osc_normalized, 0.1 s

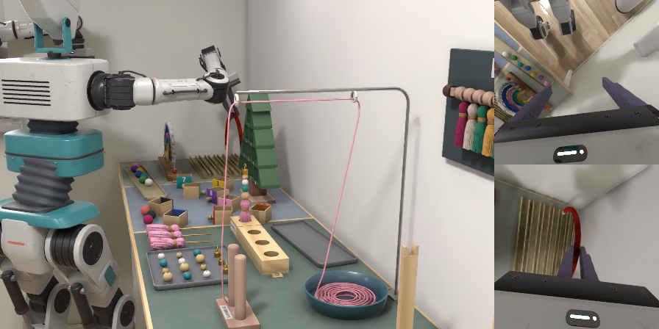R 677 -339 205, 46 -16 -87, 52 -75 41, 15. L 420 180 289, 0 0 -100, 0 100 0, 128. Base. Camera -1427 -1182 548, 91 34 -23, 35 -94 0

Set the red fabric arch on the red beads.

[-0.082, 0.116, 0.022, -0.004, 0.002, 0.000, 0.86, 0.000, 0.000, 0.000, 0.000, 0.000, 0.000, -1.00, 0.000, 0.000, 0.000]
